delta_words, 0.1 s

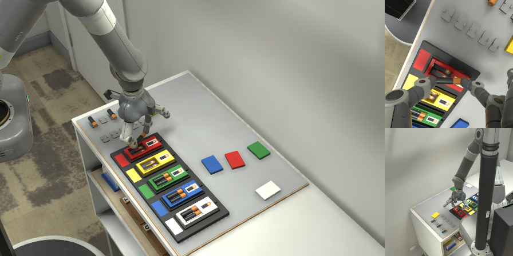R -188 1162 1187, 2 100 4, 48 -4 87, 46, tips 0 -36 176, 30 115 165, 0 33 178, -30 113 166. Base. Camera 1248, -2 69 72, 100 2 0

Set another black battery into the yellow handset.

R right 20 down 1 near 46 cw 15 close 15t500503499i500500500m500495499r500500500
